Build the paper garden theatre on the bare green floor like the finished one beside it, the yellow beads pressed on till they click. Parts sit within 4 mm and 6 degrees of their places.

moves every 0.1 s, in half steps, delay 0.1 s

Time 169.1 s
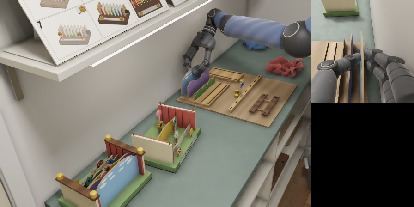C531 R528664591455572448422497563000t500488676i515509678m485510678e608602506

R488456463503500510500
R478456444505502519500
R466456422506502523500
R455452405506502523500
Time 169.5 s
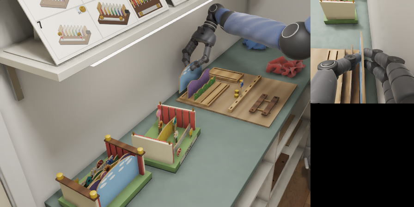C531 R525656584449570450423490563000t500488676i515509678m485510678e603600495

R451452398506502521500
R450454394504502517500
R452456395503500516500e475466412
R452458392501498514500
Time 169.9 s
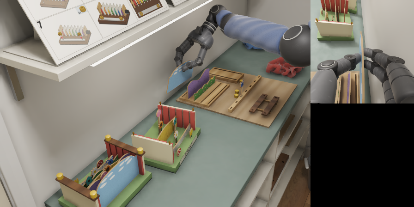C531 R513646561437563454428474564000t500488676i515509678m485510678e594591466

R454460391500498510500
R452462390499496506500
R451464391497494503500
R451468388497492500500
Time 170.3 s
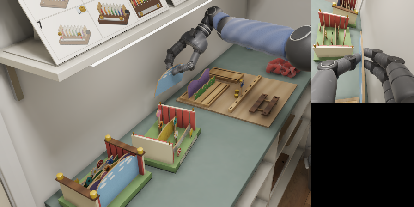C531 R503639542434559454428470563000t500488676i515509678m485510678e593587452

R450472386496492495500
R451476388497492493500
R452482395495490491500
R456494407494488487500
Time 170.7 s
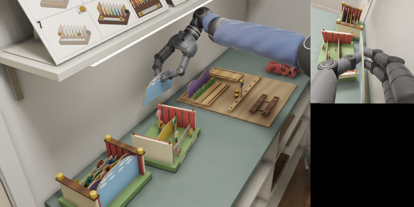C531 R492634519439560449424473559000t500488676i515509678m485510678e596588439

R458510426494486479500
R463522445493486475500
R474526467493486475500
R483524483495488481500
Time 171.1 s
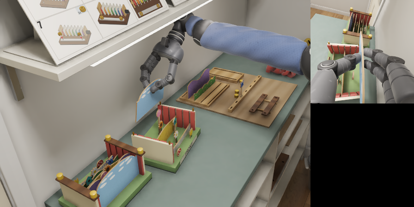C531 R483636502453566441416487553000t500488676i515509678m485510678e598592442

R494512492497494490500
hold
hold
hold
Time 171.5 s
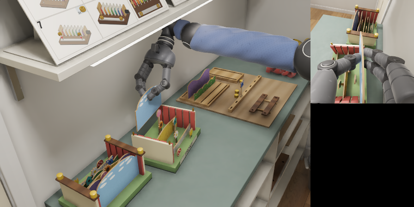C531 R481640500463568437413497548000t500488676i515509678m485510678e597593448

hold
R501496502
R500496503
R501496504
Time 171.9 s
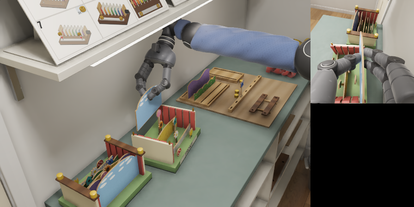C531 R481640500462568437413497549000t500488676i515509678m485510678e597593448

hold
hold
hold
hold
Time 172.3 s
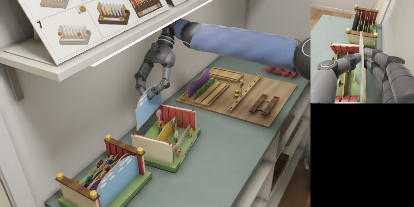C531 R481640500462568437413497549000t500488676i515509678m485510678e597593449

R503496495501504502500
R504498492503508500500
R504500492
R506502498
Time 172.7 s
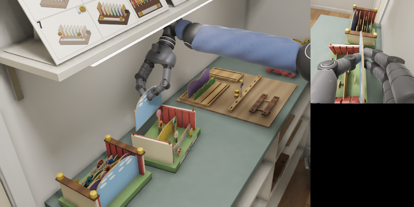C531 R481640499460569439414496551000t500488676i515509678m485510678e598594447

R504504499
R503506500
R503504500
R505504503
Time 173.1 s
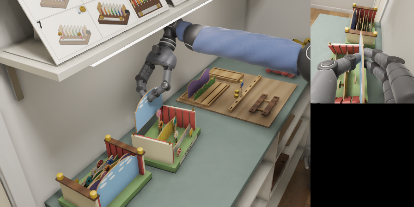C531 R481642500460569439414496551000t500488676i515509678m485510678e599595447

R505502503
R505502503
R504504502
R503506500
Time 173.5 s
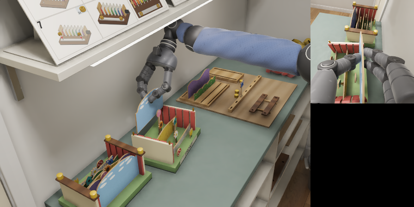C531 R481644501460569439414496551000t500488676i515509678m485510678e599595448

R502506496502500499500
R501506492504500499500
R500506490506500498500
R500504490506500498500
